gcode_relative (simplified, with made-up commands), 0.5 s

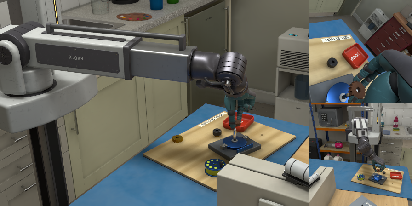R 588 295 100, 1 -1 -100, -33 95 -1, 24, tips 16 27 122, 24 65 123, 6 66 123, -8 28 66, -17 31 58. Camera 1248 -819 751, -59 69 -41, 77 63 -6

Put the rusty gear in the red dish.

G91 G1 X-11.7 Y27.6 Z-2.6 A-0.1 B0.0 C2.8 S8.6
M100 (thumb) -1.7 -7.6 4.0
M100 (index) 0.1 3.5 0.9
M100 (middle) 0.7 2.9 2.1
M100 (ring) 0.1 1.0 -0.6
